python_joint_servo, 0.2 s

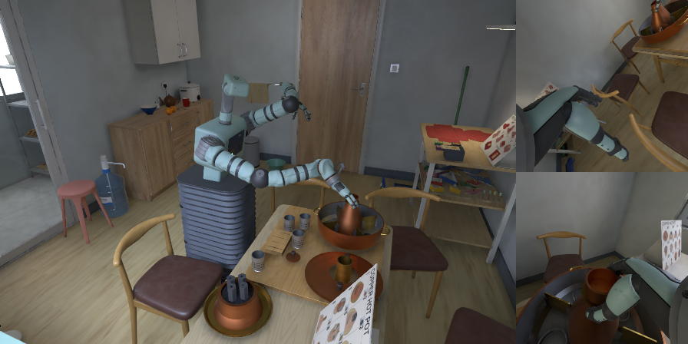R joints 77 25 -39 54 41 -85 131, 770 -154 940, 48 31 -82, 54 -84 -1, 53, tips 8 8 104, 19 72 105, 3 74 105. L joints 125 16 88 123 35 144 8, 350 447 1127, 0 0 -100, -100 9 0, 81, tips 13 10 103, 18 -89 104, 3 -90 105. Torso joints 206. Base. Camera 876 -1447 1658, -36 83 -42, 92 39 -1
right.servo_j([1.352, 0.437, -0.680, 0.941, 0.724, -1.487, 2.283])
right.gripper.move(0.053)
right.move_thumb(0.008, 0.008, 0.104)
right.move_index(0.019, 0.072, 0.105)
right.move_middle(0.003, 0.074, 0.105)
left.servo_j([2.189, 0.282, 1.536, 2.148, 0.617, 2.519, 0.148])
left.gripper.move(0.081)
left.move_thumb(0.013, 0.010, 0.103)
left.move_index(0.018, -0.089, 0.104)
left.move_middle(0.003, -0.090, 0.105)
torso.move(0.206)
base.move(0.000, 0.000, 0.000)

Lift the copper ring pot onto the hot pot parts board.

right.servo_j([1.352, 0.436, -0.681, 0.941, 0.723, -1.488, 2.284])
right.gripper.move(0.061)
right.move_thumb(0.009, 0.001, 0.104)
right.move_index(0.019, 0.077, 0.105)
right.move_middle(0.003, 0.081, 0.105)
left.servo_j([2.188, 0.282, 1.536, 2.147, 0.617, 2.520, 0.149])
